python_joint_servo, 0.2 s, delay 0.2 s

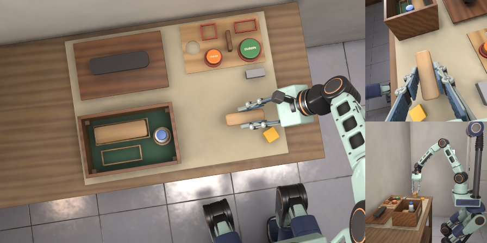R joints 29 25 11 112 39 62 50, 459 28 123, 4 65 -76, 100 -6 -1, 33. Torso joints 240. Base. Camera 389 236 1406, 7 -3 -100, -22 -98 1
arm.servo_j([0.511, 0.439, 0.191, 1.955, 0.688, 1.090, 0.877])
arm.gripper.move(0.033)
torso.move(0.240)
base.move(0.000, 0.000, 0.000)

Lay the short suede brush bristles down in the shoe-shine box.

arm.servo_j([0.366, 0.330, 0.256, 1.994, 0.741, 1.054, 1.078])
arm.gripper.move(0.000)
